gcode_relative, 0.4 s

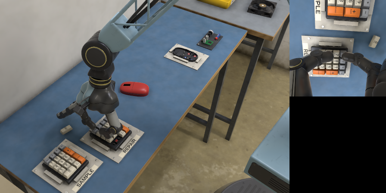R 575 412 48, -1 20 -98, 99 16 2, 17, tips 0 -21 158, 30 123 158, 0 19 160, -30 124 157. Base. Camera 83 747 780, 47 -53 -71, -74 -67 1

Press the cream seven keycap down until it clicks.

G91 G1 X16.3 Y4.0 Z-1.7 A11.2 B-2.5 C0.3 S17.7
M100 (index) 0.0 0.5 -1.0
